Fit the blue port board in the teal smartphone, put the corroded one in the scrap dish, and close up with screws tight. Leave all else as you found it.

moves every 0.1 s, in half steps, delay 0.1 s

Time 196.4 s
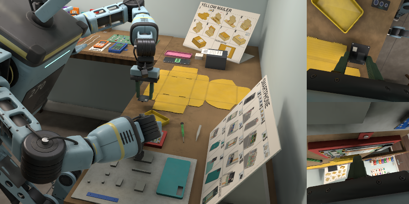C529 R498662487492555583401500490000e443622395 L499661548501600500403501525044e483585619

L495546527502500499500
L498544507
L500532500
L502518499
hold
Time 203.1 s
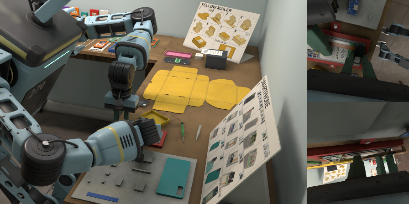C529 R498665488491554584401501489000e443625396 L480665493500600500403500526023e496586565

R500510487 L503468508
R502492480e499480490 L509470537e499474540
R508474476496502501500 L517482572e498478577
R531470485499510503500 L523494600500500500500
R548484498499518504522 L525502614
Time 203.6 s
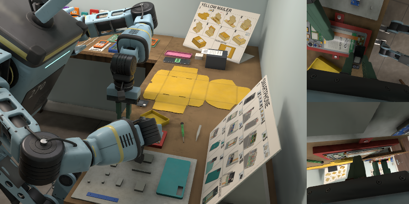C529 R498662484491555583401500490000e442622394 L482660501500600500403500526023e496581574

R541502509499514504500 L526508616
R522514514501508502500 L526510610502500499500e472504612
R508514510 L520522586e475510585
L511536555e486520550
L506546528e497526522
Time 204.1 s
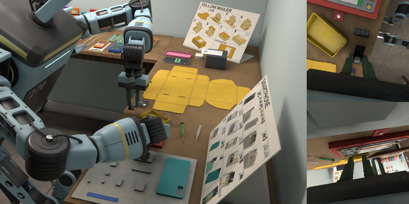C529 R506662486498555583400497500022e445622397 L488662530500600500403500526023e490583604

L503546508e504520501
L502532499
L501516497499500498500
L500508500
R500502500
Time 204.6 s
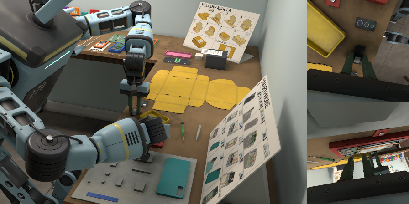C529 R506662486498555583400497500022e445622397 L489671533501600500403500526023e491588606

hold
hold
L500504500500500500510
L500498500500500500508
L500482500
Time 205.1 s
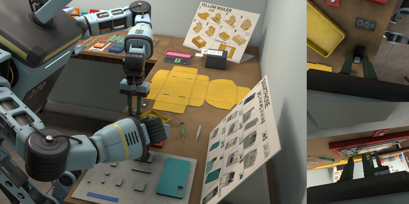C529 R506662485498555583400497500022e445622397 L489671533501600500403501526032e491588606

L499466496500504500500
L495462474499526504500
L491466450500550506493
L486476431501568508500
L484484419500580511500e524496413
